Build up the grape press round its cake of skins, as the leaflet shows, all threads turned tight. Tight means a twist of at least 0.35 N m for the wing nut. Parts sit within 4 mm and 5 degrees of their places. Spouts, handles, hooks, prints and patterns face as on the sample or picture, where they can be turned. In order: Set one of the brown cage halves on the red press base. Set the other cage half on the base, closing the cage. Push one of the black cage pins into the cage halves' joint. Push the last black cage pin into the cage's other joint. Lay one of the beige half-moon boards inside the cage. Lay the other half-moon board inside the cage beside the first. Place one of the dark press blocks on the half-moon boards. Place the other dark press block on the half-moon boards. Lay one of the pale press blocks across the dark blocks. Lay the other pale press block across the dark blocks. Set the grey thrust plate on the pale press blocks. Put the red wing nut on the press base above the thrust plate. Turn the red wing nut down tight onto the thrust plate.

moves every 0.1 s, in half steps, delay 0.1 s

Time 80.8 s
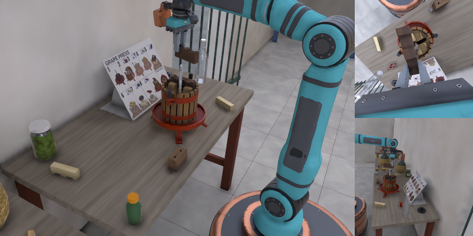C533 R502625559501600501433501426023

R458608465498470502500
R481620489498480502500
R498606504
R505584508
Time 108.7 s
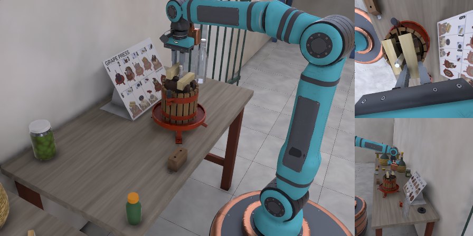C533 R503646562501600499413501549023

hold
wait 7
R502500498
R504504498
R504510500
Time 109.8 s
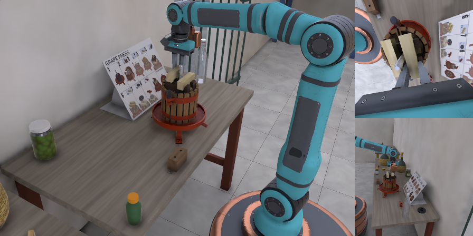C533 R503648562500600500413501549023

R502512500
R502514500
R502514498
R502514498
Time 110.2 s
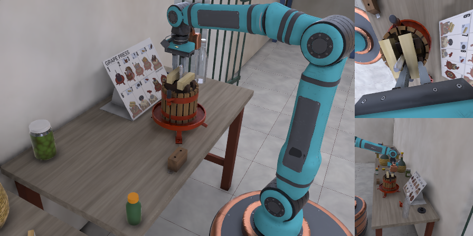C533 R504650562500600499413501549023

R502514498
R500512498
hold
hold
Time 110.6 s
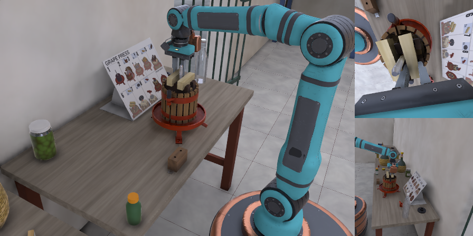C533 R504653562500600499413501549023

hold
R502498500502502502511
hold
hold
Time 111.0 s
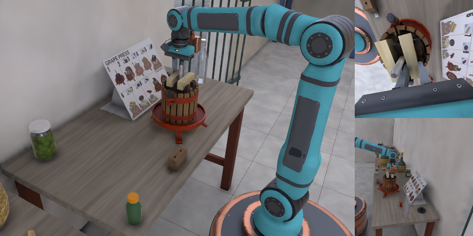C533 R504653562500600500413500549027

R502498498500500500500
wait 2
R502480498
R500458502
R497430516500504500500
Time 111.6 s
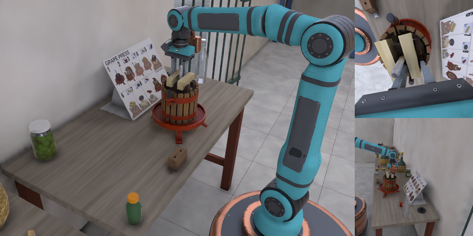C533 R504653562500600500413500550034

R494412538500508500500
R487416573500516500500
R483432605500522500500
R479458631500528500500
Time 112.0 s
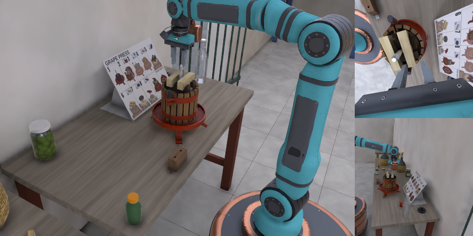C533 R503641567500600500415500553034

R479482643500532500527
R478502647500534500500
R480516649500536500500
R480528647500536500500
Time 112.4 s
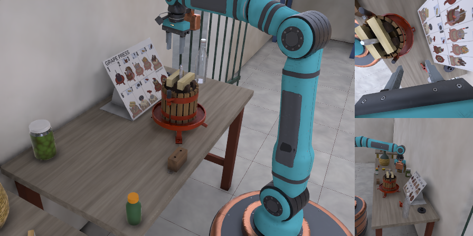C533 R499636588500600500425500566061

R480536645500534500500
R483542643502534500500
R483546643502534500500
R483550641502534500500
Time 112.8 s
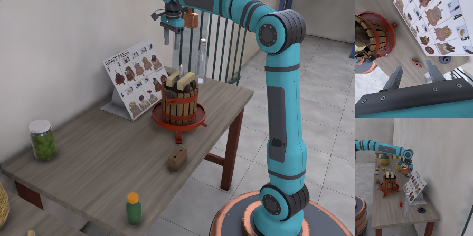C533 R496642612500600499439501579061

R483554641502534500500
R485558639502532500500
R485560637502532500500
R487562635500532500500
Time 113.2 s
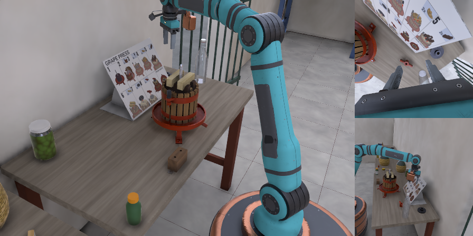C533 R493650634500600500455500589061

R487566633500532500500
R489574630500530500500
R494584620502526500500
R498602592502520500500
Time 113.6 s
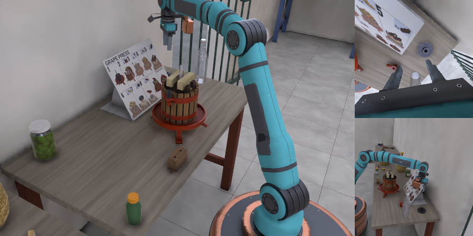C533 R491661656500600499471501596061

R504618562
R506628530
R505630510
R504612500
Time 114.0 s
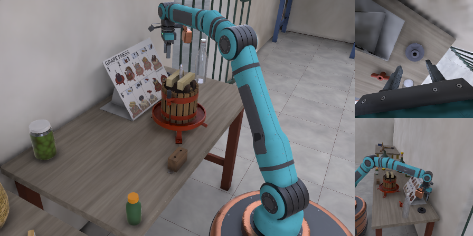C533 R491679669500600500480500598061

R502588496
R500556496
R500530496
R500514498
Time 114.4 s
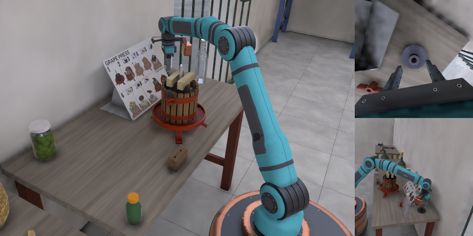C533 R491695669500600500480500598061

R500504498
hold
hold
hold
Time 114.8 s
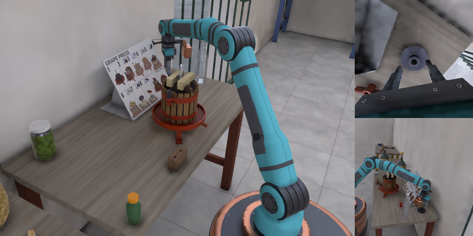C533 R491698669500600500480500598061

hold
hold
R498494498
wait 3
R500510496
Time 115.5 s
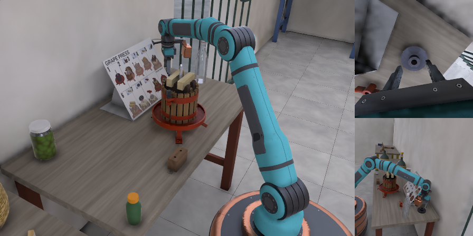C533 R491697669500600500480500598061

R500524496
R500538498
R500544498
R500540498
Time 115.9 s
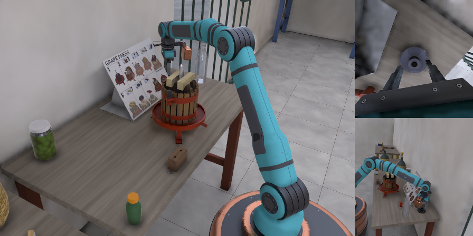C533 R491701669500600500480500598061

R500532498
R500518498
hold
hold
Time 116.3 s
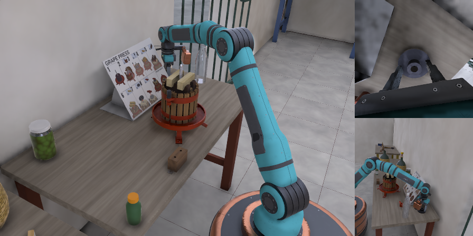C533 R491707669500600500480500598061

R500498498500500500460
R500498498500500500460
R498498498500500500460
R500498498500500500466
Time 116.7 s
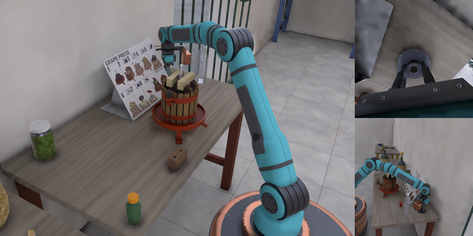C533 R491707669500600500480500598034

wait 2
R500480498
R500458498
R500418498
R500384496
R498358498
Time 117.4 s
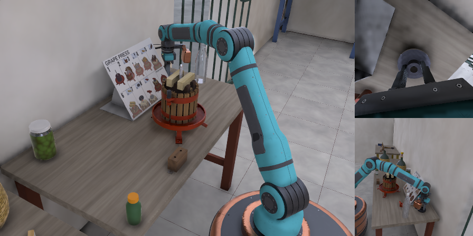C533 R491703669500600500480500598034

R498348498500498500500
R498346496500496500500
R500346494500494500500
R501348484500492500500
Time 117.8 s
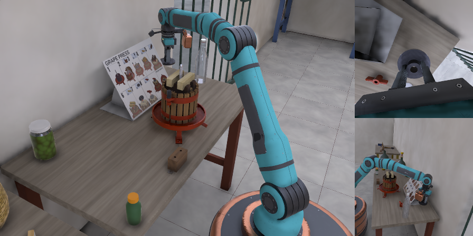C533 R491681669500600500479500598034

R502350472500488500500
R504362446502486500500
R507374422502482500500
R511390398500482500500
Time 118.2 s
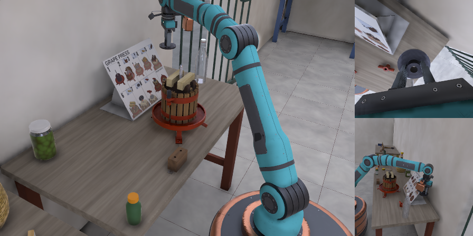C533 R491658666500600500474500596034

R514404383500482500500
R514418373500484500500
R515424367500484500500
R517428365500484500500
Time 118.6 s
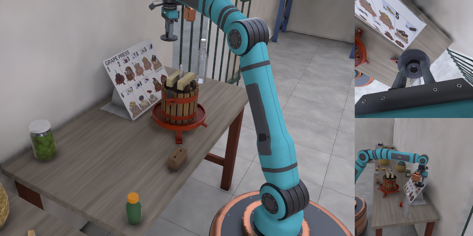C533 R493642649500600500464500593034

R517432365500484500500
R517436363500486500500
R517438361500486500500
R519440361500486500500
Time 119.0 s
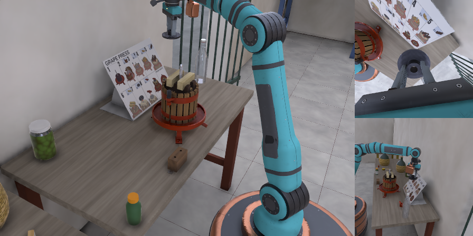C533 R495632628500600500456500590034

R519444361498486500500
R519446359498486500500
R519450359500486500500
R517454357500486500500
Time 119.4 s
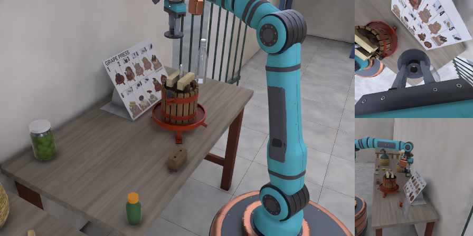C533 R498624606500600500450500586034

R519458357500486500500
R520466355500486500500
R522476353500486500500
R522494353500484500500
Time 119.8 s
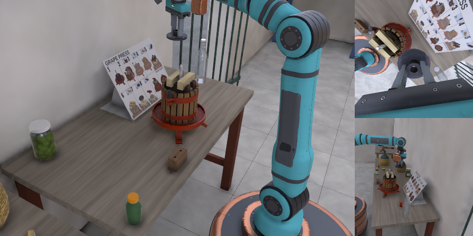C533 R501618583500600500443500582034

R521512359498484500500
R518538377498486500500
R514558403498488500500
R510566437
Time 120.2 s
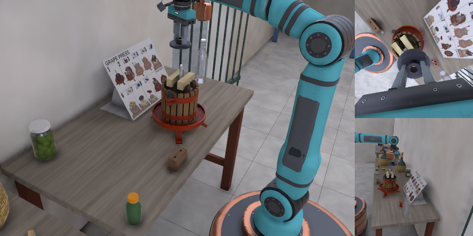C533 R504619561500600500436500577034

R506562466
R505544486500498500500
R502526496
hold
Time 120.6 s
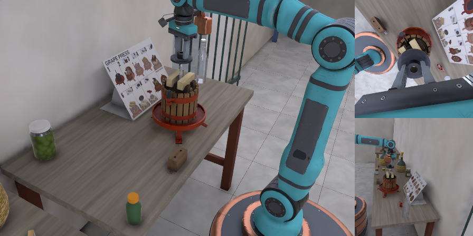C533 R505630553500600500434501575034

hold
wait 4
R504496500
hold
hold
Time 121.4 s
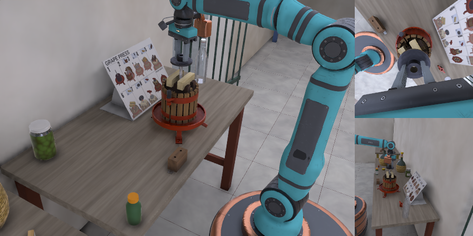C533 R505631553500600500434500575034

hold
hold
R502504498
R500512498
R500520498
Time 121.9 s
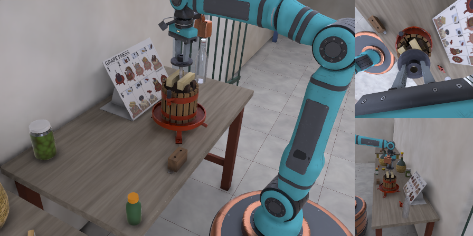C533 R506632553500600500434500575034

R500522498
R502528498
R502534498
R502540498
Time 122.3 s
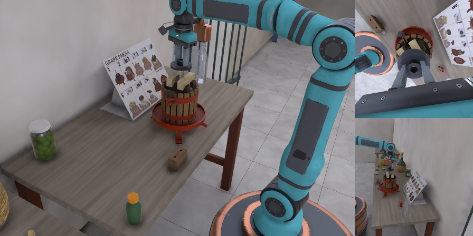C533 R506637553500600500434500575034

R502544498
R502540498
R502532500
R502520498
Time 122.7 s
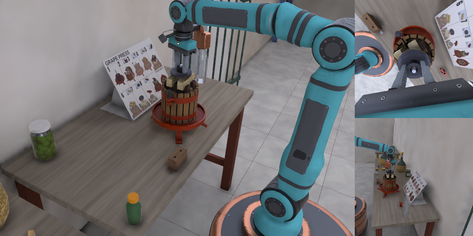C533 R506644553500600500434500575034

hold
hold
hold
hold
R502500500500500500513
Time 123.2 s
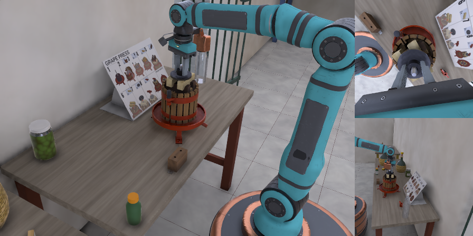C533 R506646553500600500434500575034

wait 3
R502498498
hold
hold
R500478498
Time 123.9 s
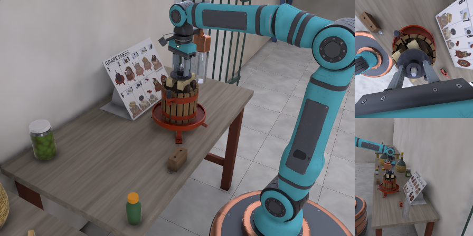C533 R506646553500600500434500575047

R502458500
R509432513504496496500
R518418529507492492500
R532430564513486487500
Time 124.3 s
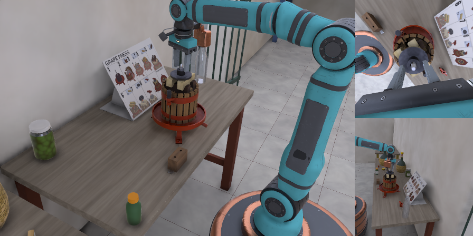C533 R506640554501600501433500574047

R542458599519480481510
R544498623521478481500
R539534633519476481500
R534560630517478485500
